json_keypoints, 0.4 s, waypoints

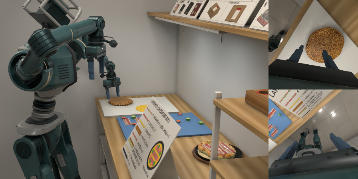R 323 -141 398, 0 0 -100, 0 -100 0, 110. L 136 644 69, 7 9 -99, 63 77 11, 65. Base. Camera 844 -1508 711, -24 94 -25, 97 25 0
{"right": {"points": [323.1, -141.6, 517.8, 323.1, -76.3, 397.9, 323.1, -206.3, 397.6]}, "left": {"points": [128.1, 633.4, 188.6, 162.6, 676.5, 73.8, 109.3, 610.7, 64.7]}, "base": [0.0, 0.0, 0.000]}

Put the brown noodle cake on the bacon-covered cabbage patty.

{"right": {"points": [323.3, -141.2, 517.8, 323.3, -76.0, 397.9, 323.2, -206.0, 397.7]}, "left": {"points": [127.9, 630.2, 148.7, 160.2, 670.6, 33.6, 111.3, 610.2, 25.2]}, "base": [0.0, -0.1, 0.000]}
